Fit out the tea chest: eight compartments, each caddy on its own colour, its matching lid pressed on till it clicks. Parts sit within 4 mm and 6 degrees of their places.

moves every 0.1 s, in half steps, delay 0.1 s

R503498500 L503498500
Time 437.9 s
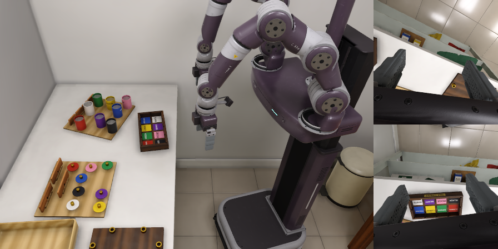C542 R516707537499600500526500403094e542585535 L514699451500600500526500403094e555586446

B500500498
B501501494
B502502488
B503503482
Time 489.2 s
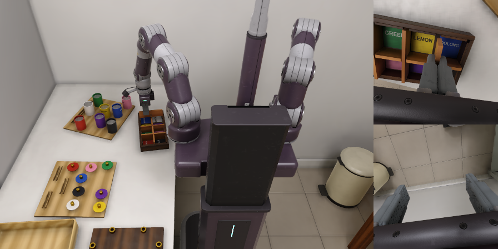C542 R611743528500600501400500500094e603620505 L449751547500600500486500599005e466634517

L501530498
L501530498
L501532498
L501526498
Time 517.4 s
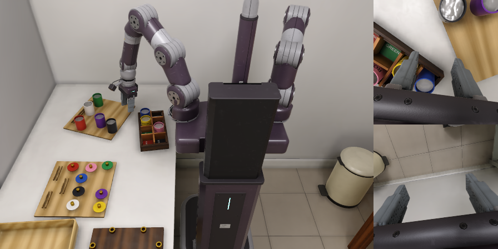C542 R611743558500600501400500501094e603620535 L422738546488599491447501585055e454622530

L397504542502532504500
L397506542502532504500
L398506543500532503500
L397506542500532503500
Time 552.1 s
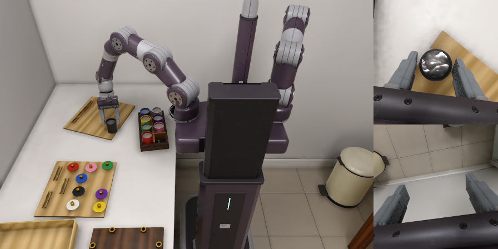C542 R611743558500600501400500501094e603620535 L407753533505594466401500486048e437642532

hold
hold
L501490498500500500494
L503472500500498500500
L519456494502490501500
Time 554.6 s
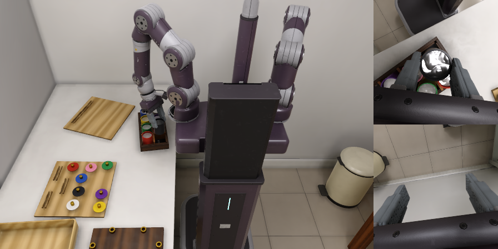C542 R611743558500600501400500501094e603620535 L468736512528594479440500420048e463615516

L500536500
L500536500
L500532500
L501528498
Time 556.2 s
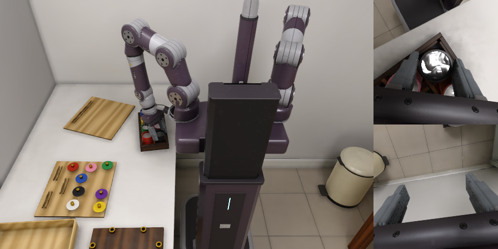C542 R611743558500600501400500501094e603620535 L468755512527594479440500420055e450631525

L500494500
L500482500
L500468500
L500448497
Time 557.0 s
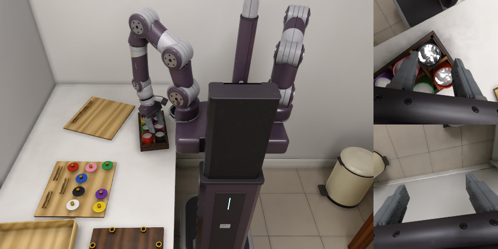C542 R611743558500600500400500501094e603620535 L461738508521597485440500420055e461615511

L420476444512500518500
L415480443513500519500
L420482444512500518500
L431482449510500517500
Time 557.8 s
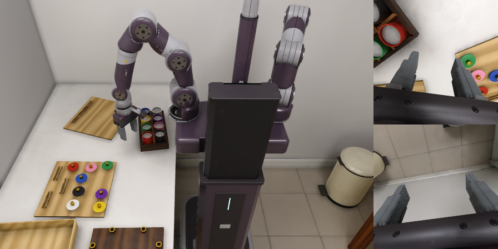C542 R611743558500600501400500501094e603620536 L435731489501600500440500420055e461610492

hold
hold
hold
hold
B499500500
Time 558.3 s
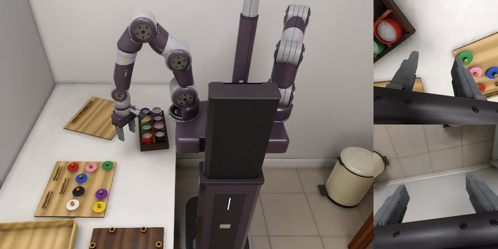C542 R611743558500600501400500501094e603620536 L434731489500600500440500420055e462610492

B492500500
B480500500
B465500500
L501498488 B453500500
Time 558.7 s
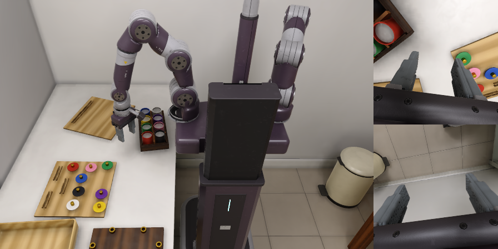C542 R611743554500600500400500501094e603620527 L434731485500600499440499420055e461610484

B445500499
B440500499
B439500500
B444500500
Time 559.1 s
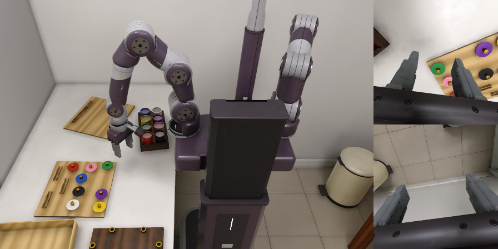C542 R611743528500600501400500501094e603620503 L434731459500600500440500420055e461610459

B452501500
B463501500
B477500500
hold
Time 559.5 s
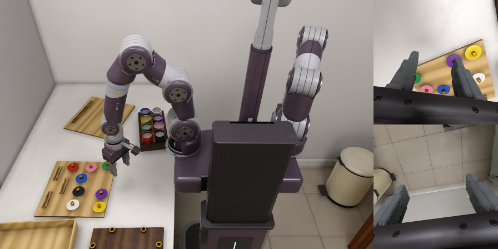C542 R611742510500600501400500501094e603620488 L434731441500600500440500420055e461610445

hold
hold
hold
hold
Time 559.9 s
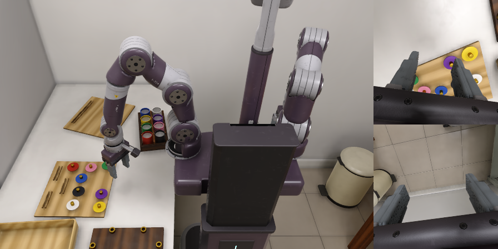C542 R611743509500600500400500501094e603620486 L434731440500600500440499420055e461610442

hold
hold
hold
L500500500500500500496
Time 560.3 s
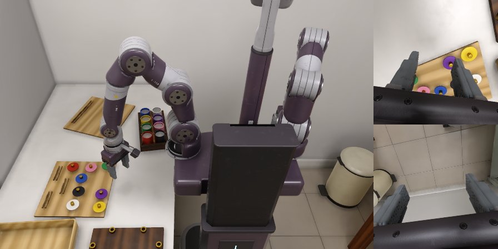C542 R611743508500600501400500501094e603620486 L434731439500600500440500420055e461610442

L491508491
L478518482500500500488
L464530472
L453540462500500500490
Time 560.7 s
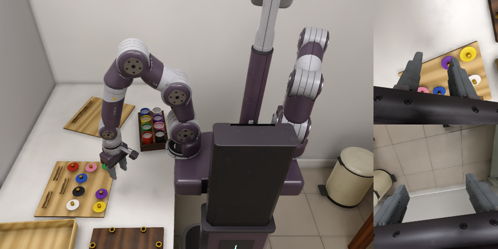C542 R611743509500600501400500501094e603620486 L431734437500600500440500420043e455613440

L445548456
L440552450500500500493
L445550454
L453540462
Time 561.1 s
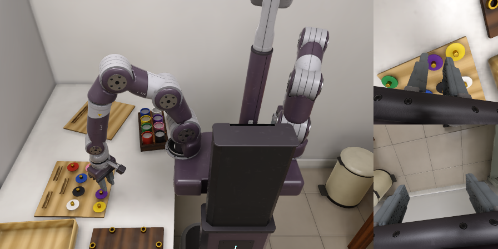C542 R611743509500600501400500501094e603620486 L419744428501600501440501420026e443624433

L467528474
L480516483
L490506490
L498500496499500502497
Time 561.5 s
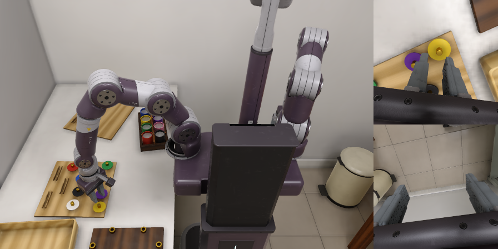C542 R611743508500600501400500501094e603620486 L412750423501600500440501420026e439629430

hold
L502498501
hold
hold
L501514498
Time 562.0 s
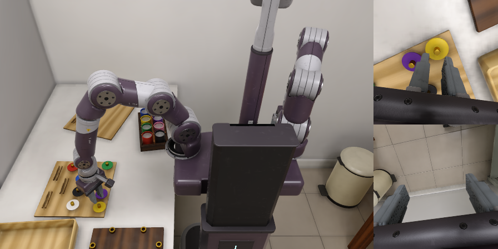C542 R611743508500600501400500501094e603620486 L412750422500600500440500420023e439629430

L501530498
L501544498
L501548498
L501540498
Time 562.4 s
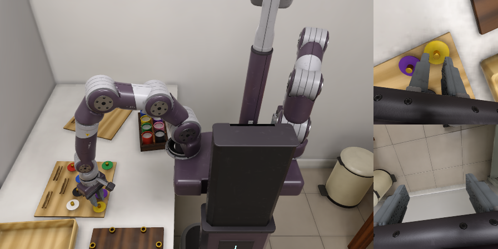C542 R611743508500600501400500501094e603620486 L412758422501600500440500420023e434636428

L502526501
L502512501
hold
hold
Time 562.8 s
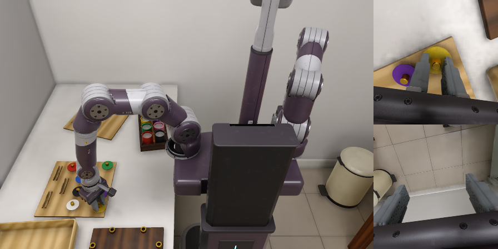C542 R611743508500600501400500501094e603620486 L412763422500600500440500420023e432639428

L501498498499500502477
hold
L502498501
hold
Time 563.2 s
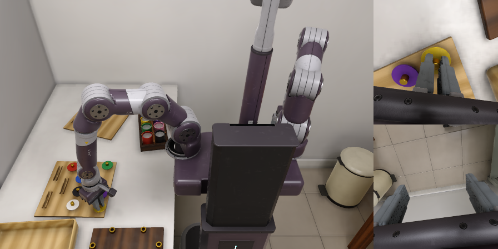C542 R611743508500600501400500501094e603620486 L412763422500600499440499420012e433639428

L502496501
L502482501
L503464507
L510454531
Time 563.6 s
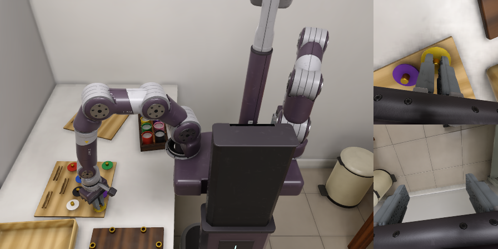C542 R611743508500600501400500501094e603620486 L412762422500600499440499420012e433638428

L520452558
L526456582
L531462595
L533466602
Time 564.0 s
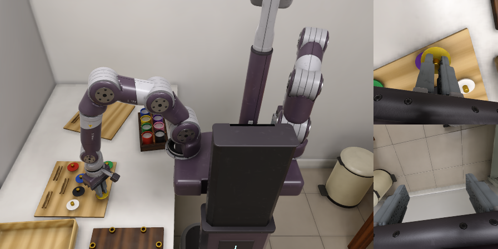C542 R611743508500600501400500501094e603620486 L415752433499600499440499420012e438629437

L533468602
L532470601
L532470603
L532470603
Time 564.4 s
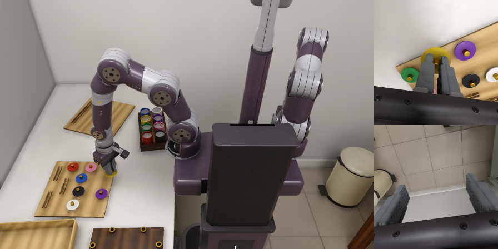C542 R611743509500600501400500501094e603620486 L423745457499600499440499420012e447621456

L532470603
L532470601
L532470601
L532472603
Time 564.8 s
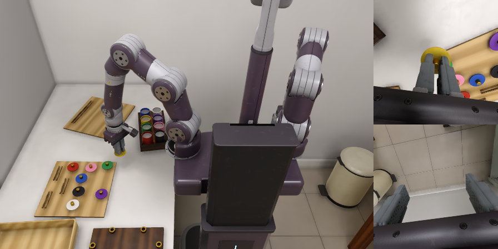C542 R611743509500600501400500501094e603620486 L430738479499600499440499420012e456617468

L531474605
L531478605
L531484605
L533492606
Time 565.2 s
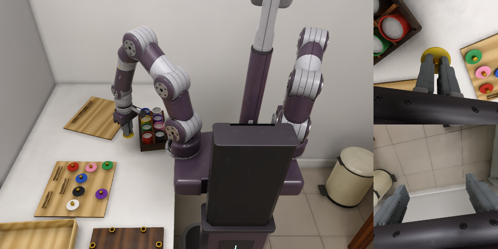C542 R611743509500600501400500501094e603620486 L437733501499600499440499420012e463616479

L532498608
L532504608
L531510602
L529514591
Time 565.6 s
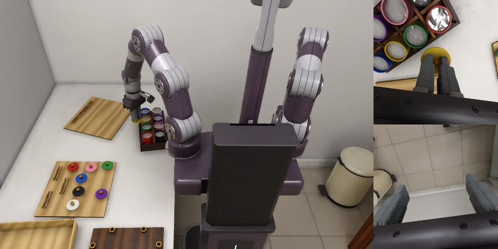C542 R611743509500600501400500501094e603620486 L443733521500600499440499420012e466620488

L523516575502500501500
L516512553
L511508537
L507502517
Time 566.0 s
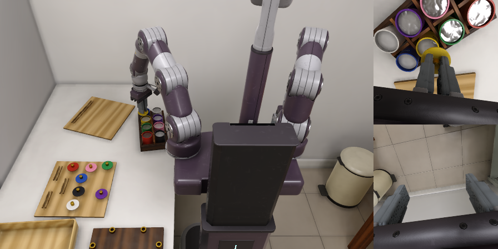C542 R611743509500600501400500501094e603620486 L448737538500600499440499420012e468627498

L502500504
hold
hold
hold
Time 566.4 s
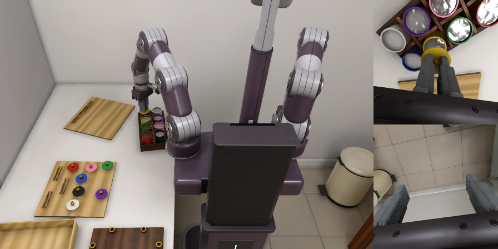C542 R611743509500600501400500501094e603620486 L449737540500600500440500420012e468627499

hold
L503512500
L504526501
L504538501
L503542500
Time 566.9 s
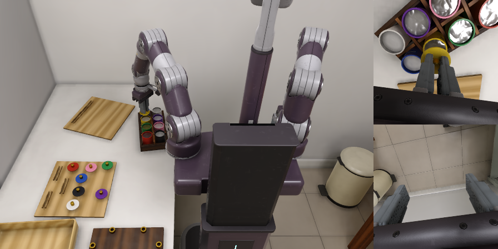C542 R611743509500600501400500501094e603620486 L449741540500600499440499420012e468631501

L504536498
L502526497
L501520498
L501520498
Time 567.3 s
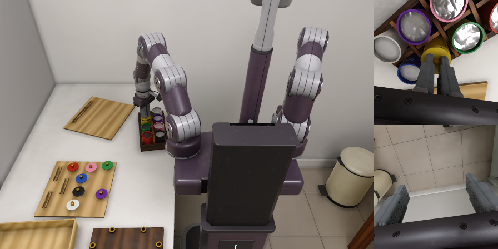C542 R611743509500600501400500501094e603620486 L449748540500600500440499420012e467635504

L501522498
L500528497
L500530497
L500528497
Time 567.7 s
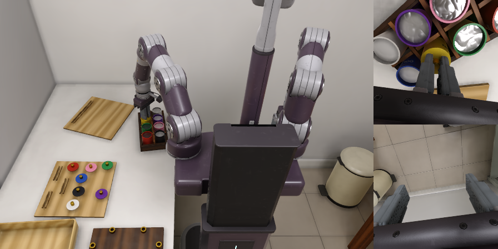C542 R612743508500600501400500501094e603620486 L449749540500600500440500420012e466636504

L500516497
L500504497
L500494497
L500486497500500500500
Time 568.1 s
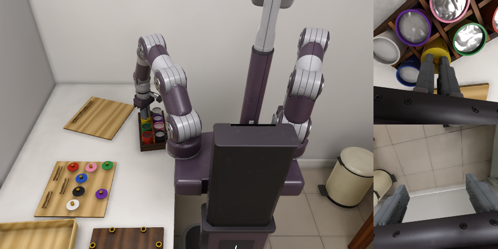C542 R611743509500600501400500501094e603620486 L449749540500600500440500420012e467635504

hold
hold
L501496498
hold
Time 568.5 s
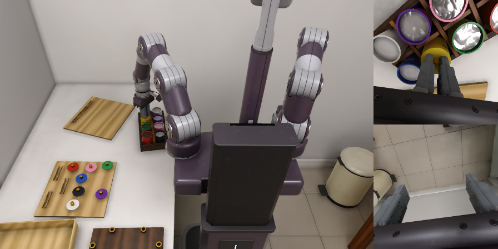C542 R611743509500600501400500501094e603620486 L449748540500600500440500420012e467634503

hold
L501504498
L501510498
L501508498
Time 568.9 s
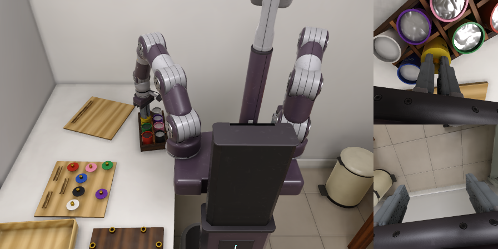C542 R611743509500600501400500501094e603620486 L449748540500600500440500420012e467635504

L500502497500500500512
hold
hold
L501500498
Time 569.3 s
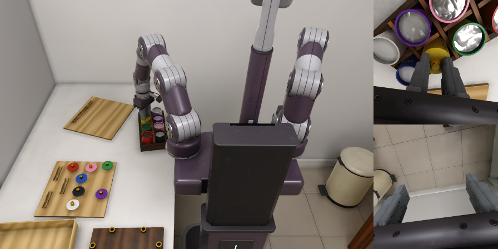C542 R611743509500600501400500501094e603620486 L449749540500600500440500420024e466635504

L501496498
L501482498
L496468495
L477462477
